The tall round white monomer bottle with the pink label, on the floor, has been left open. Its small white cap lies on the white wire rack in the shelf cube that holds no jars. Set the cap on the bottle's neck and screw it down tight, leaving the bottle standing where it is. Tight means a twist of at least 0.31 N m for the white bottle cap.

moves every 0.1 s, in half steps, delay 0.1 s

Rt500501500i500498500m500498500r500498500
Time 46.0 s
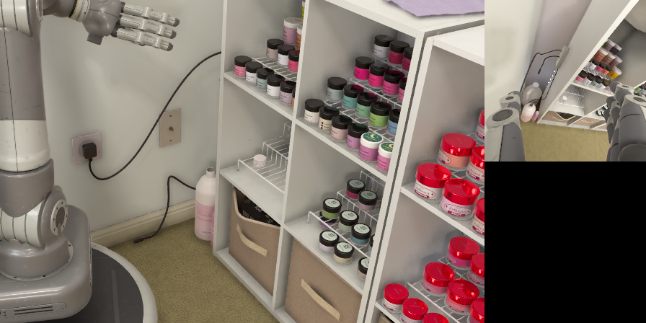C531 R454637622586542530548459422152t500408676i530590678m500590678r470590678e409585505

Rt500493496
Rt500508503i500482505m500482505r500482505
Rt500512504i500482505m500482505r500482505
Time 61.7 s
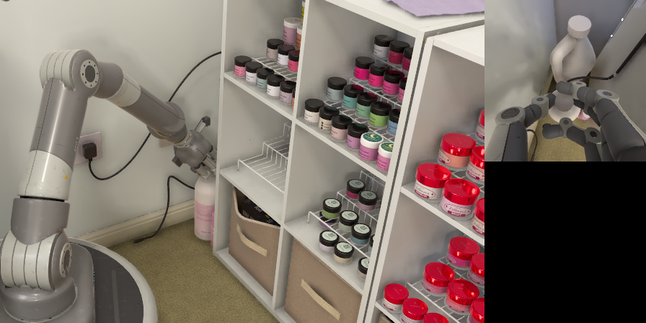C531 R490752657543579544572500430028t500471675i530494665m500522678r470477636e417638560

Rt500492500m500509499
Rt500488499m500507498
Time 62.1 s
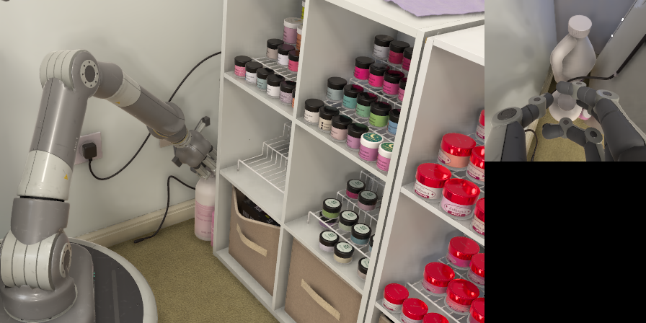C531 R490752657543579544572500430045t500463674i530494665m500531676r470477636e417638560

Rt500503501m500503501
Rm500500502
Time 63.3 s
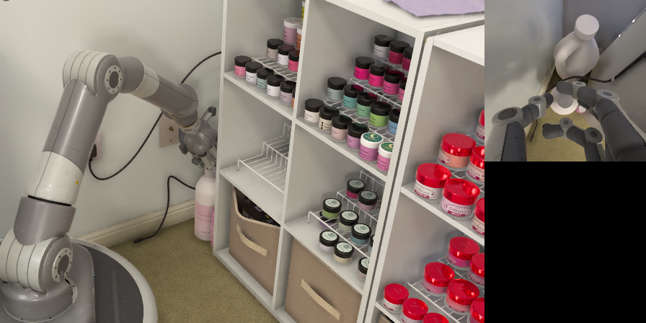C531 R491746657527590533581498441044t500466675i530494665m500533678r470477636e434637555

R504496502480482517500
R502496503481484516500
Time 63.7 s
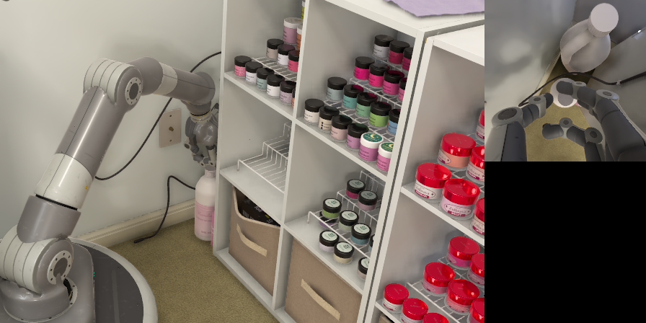C531 R491745657513597522588499452044t500466675i530494665m500533678r470477636e442644558

R501500502492494507500
hold
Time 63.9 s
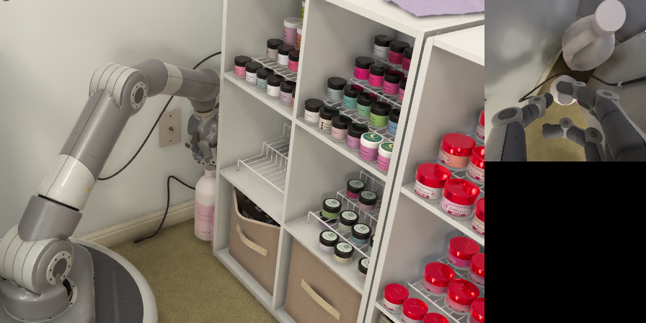C531 R491745657510598519589500454044t500466675i530494665m500533678r470477636e444646559

hold
hold
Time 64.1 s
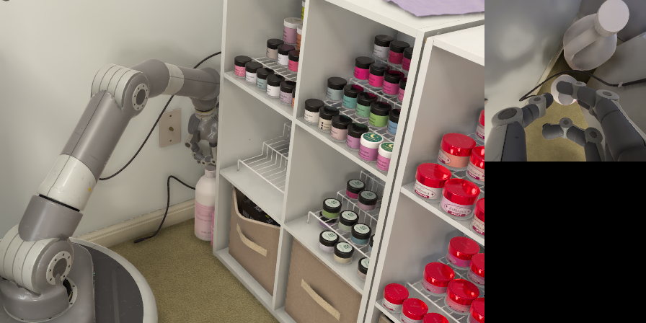C531 R491745657510598519589500454044t500466675i530494665m500533678r470477636e444646559

Rt500511500m500490500
Rt500515501m500491501
Rm500490500
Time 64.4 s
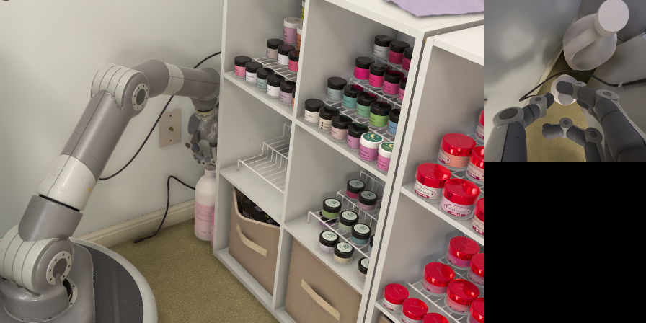C531 R491745657510598519589500454036t500470675i530494665m500529678r470477636e444646559

Rt500509500m500494500
hold
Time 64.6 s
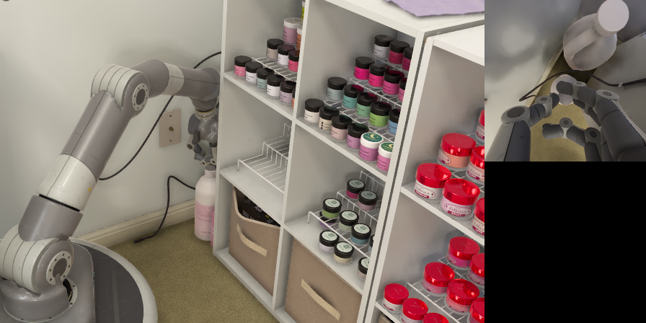C531 R491745657510598519589500454020t500479676i530494665m500523678r470477636e444646559

hold
Rt500501500
hold
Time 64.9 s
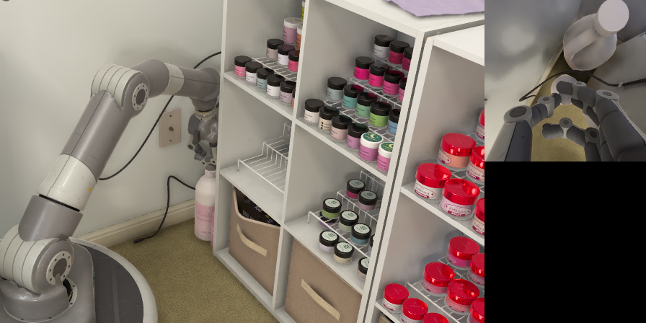C531 R491745657510598519589500454016t500481676i530494665m500521678r470477636e444646559

hold
R503500501496486500500
R501500502491472501500
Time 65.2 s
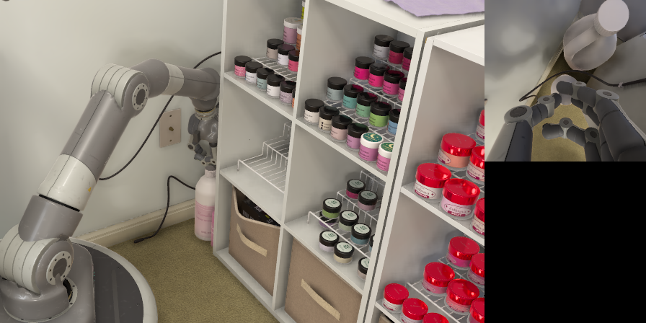C531 R491745657509598518591500458016t500481676i530494665m500521678r470477636e444647560

R501500502491466501500
R501498502491466501500
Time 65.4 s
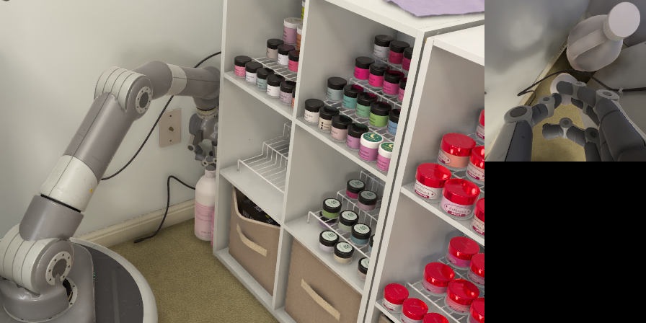C531 R491745657506599515596498470016t500481676i530494665m500521678r470477636e446649561

R501500502489466502500
R499502503491466501500
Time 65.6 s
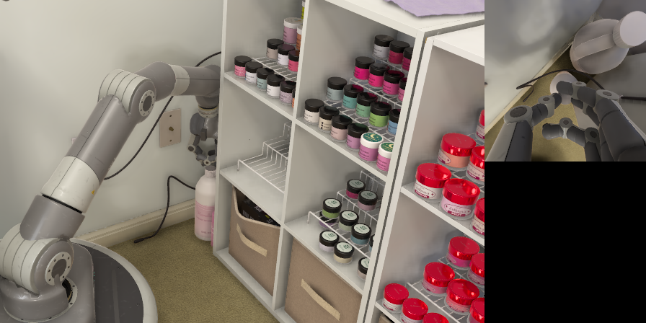C531 R491745657504599512599498483016t500481676i530494665m500521678r470477636e448652562

R501502502491468501500
R500500500491468501500
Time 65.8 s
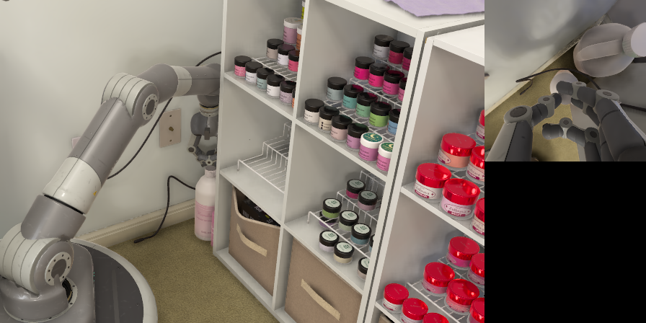C531 R491745657503600509600498496016t500481676i530494665m500521678r470477636e449654563

R500500500491468501500
R501500502491466501500
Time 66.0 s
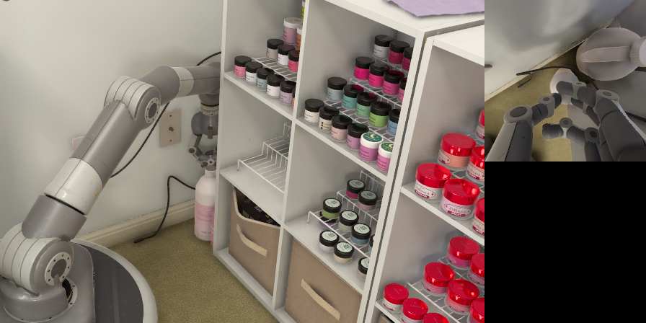C531 R491745657502600506600498509016t500481676i530494665m500521678r470477636e450657565

R499502503489466502500
R499502503491470501500
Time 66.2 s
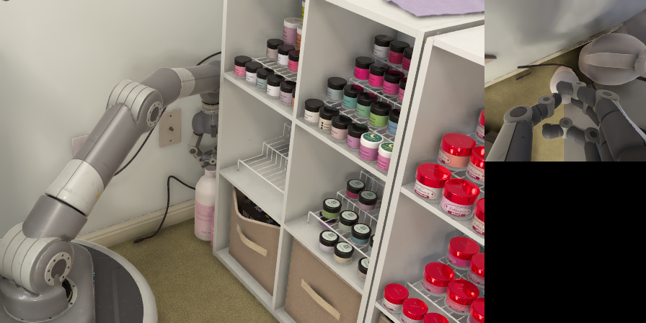C531 R491746657500600502598499522016t500481676i530494665m500521678r470477636e451660567

R498514501496482500500
R498524497498498501500
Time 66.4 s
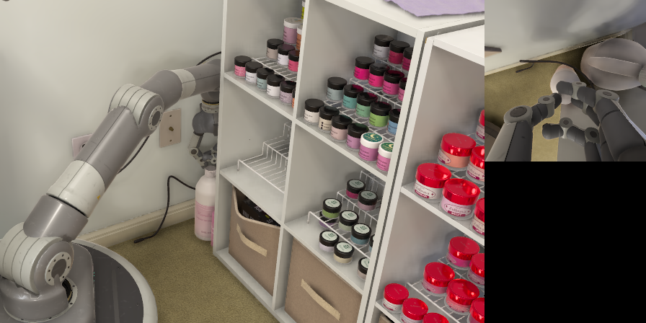C531 R491746658500600501596499529016t500481676i530494665m500521678r470477636e451662568

R500518496498522501500
R498516497498546501500
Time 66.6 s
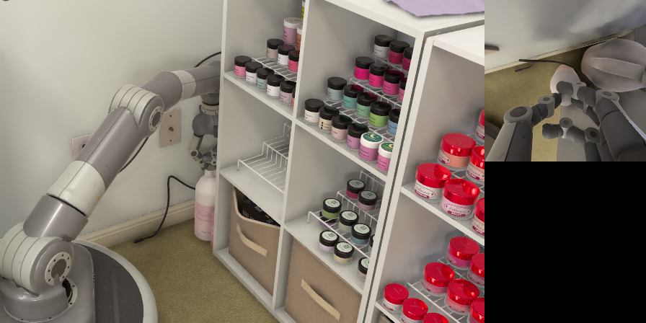C531 R491747657500600501597500523016t500481676i530494665m500521677r470477636e451662568

R498514497498574501500m500500502
R498514497498596501500
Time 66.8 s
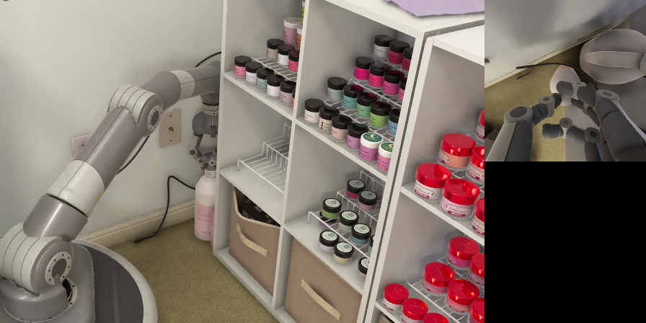C531 R491747657501600500600499497016t500481676i530494665m500521677r470477636e449662569

R499514498499604503500m500498502
R498516497499606503500m500498502
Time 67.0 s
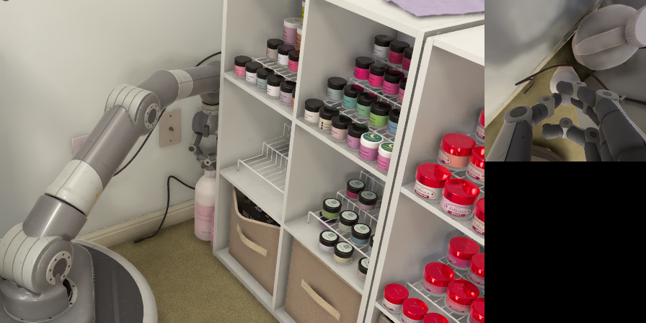C531 R491747657501600500591500459016t500481676i530494665m500520678r470477636e448662570

R496516498499606503500t500501499
R495516499499606503500
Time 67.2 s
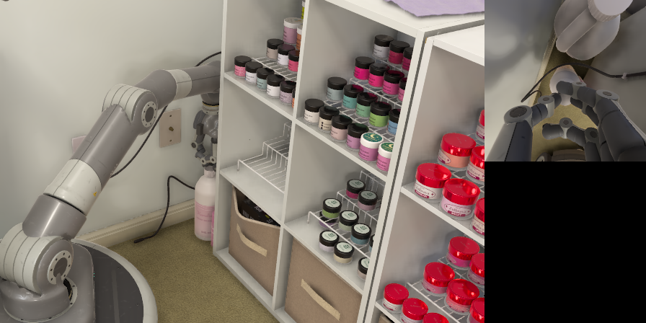C531 R492747657501600500568500427015t500480676i530494665m500519678r470477636e446662571

R495516499501606502500
R495516499501606502500t500501500m500502500
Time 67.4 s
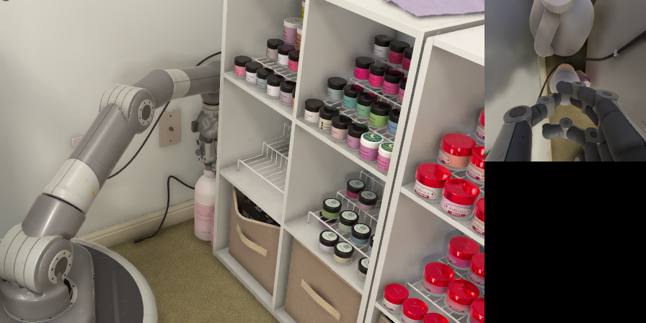C531 R491747657501600500535500406014t500481676i530494665m500518678r470477636e444662571

R496516500499606503500m500505500
R497516499499602503500t500502500m500507500
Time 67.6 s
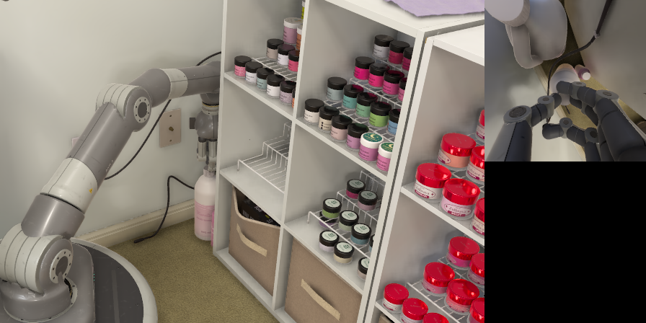C531 R491747657501600500496500400014t500482675i530494665m500519677r470477636e442663572

R496514500501582502500t500501501m500508501e493502504
R497512499500560500500m500507502
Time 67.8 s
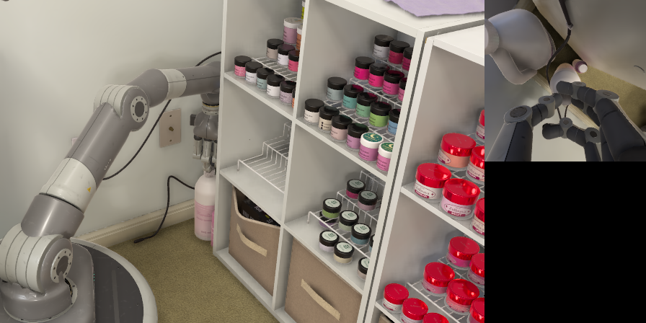C531 R491747657500600501464501407015t500484675i530494665m500522677r470477636e441663573

R498500501498534501500t500497503m500503503
R497490502498508501500
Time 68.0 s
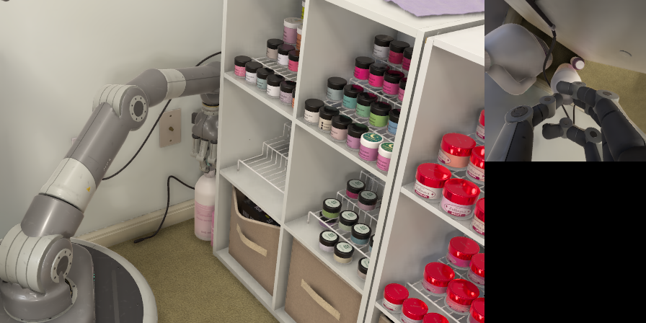C531 R491747657500600500452500412020t500483676i530494665m500527679r470477636e441663573

R499490503500480500500t500496500m500494499
R501494502500456500500t500498499
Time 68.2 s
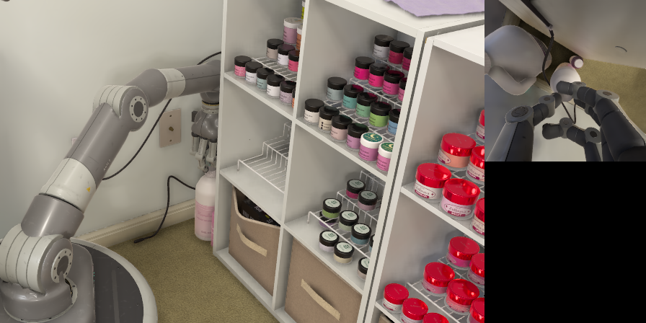C531 R491746658500600500458500409021t500481677i530494665m500525679r470477636e441663573

R502498499500428500500t500500499
R500500500500408500500
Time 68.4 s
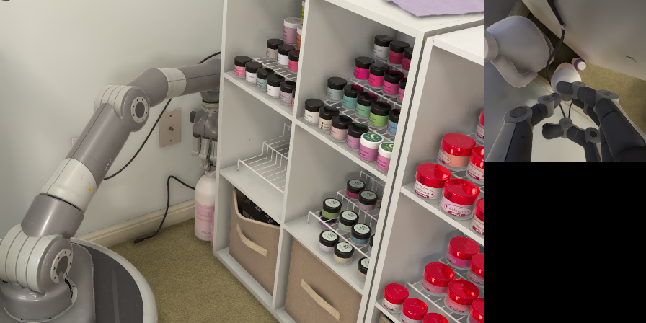C531 R491746658500600500483500401018t500480676i530494665m500521678r470477636e442663573

R500500500500400500500
R500500500500396500500
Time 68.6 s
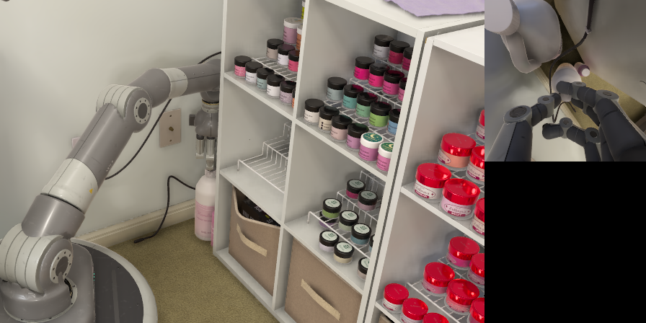C531 R491746658500600500521500402017t500481676i530494665m500521678r470477636e444663572

R500498500500396500500
R502498499500396500500
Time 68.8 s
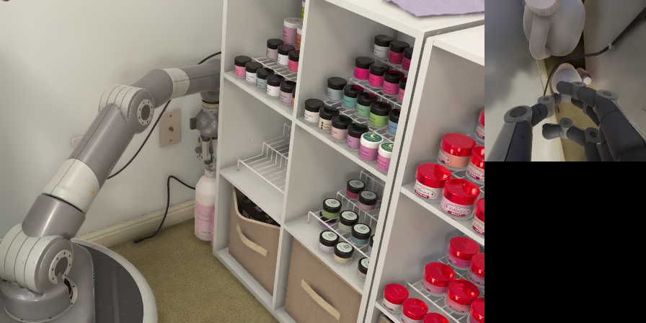C531 R491746658500600500549500413017t500481676i530494665m500521678r470477636e445663571

R500500500500398500500
R500500500500398500500
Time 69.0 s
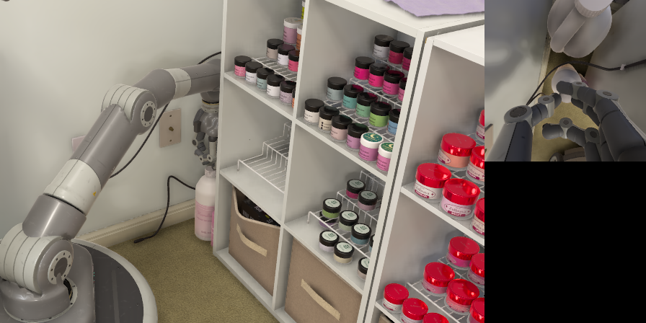C531 R491746658500600500585500447017t500481676i530494665m500521678r470477636e447662570

R500500500500398500500
R502500499500402500500
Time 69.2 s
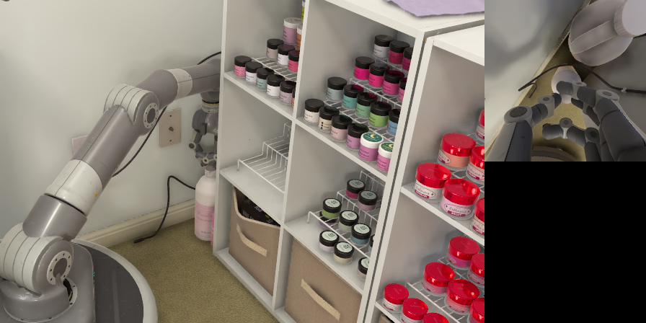C531 R491746658500600500599500484017t500481676i530494665m500521678r470477636e449662569

R498500501500420500500
R500502500500442500500
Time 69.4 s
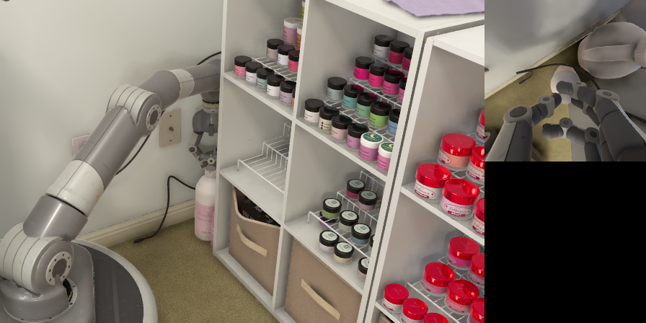C531 R491746658500600500599500516017t500481676i530494665m500521678r470477636e450662569

R499512498500468500500
R498524497
